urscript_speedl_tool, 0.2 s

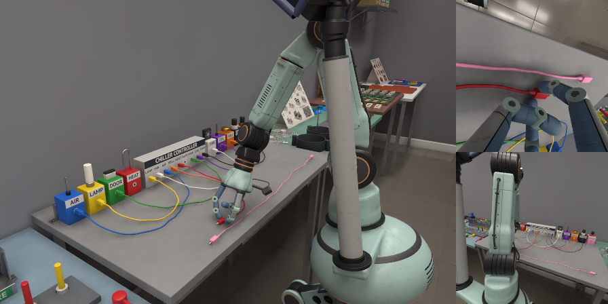R -1 522 871, -31 90 -30, -65 -43 -63, 29, tips 0 29 102, 17 10 147, -17 10 147. Base. Camera 1354, 0 34 94, 100 -1 0

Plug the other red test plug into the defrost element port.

speedl(in_tool([0.000, 0.000, 0.000, 0.00, 0.00, 0.00]), a=5)
rq_move(246)
set_thumb([0.000, 0.000, 0.000])
set_index([-0.085, -0.049, -0.049])
set_middle([0.086, -0.050, -0.047])
set_base([0.000, 0.000, 0.00])
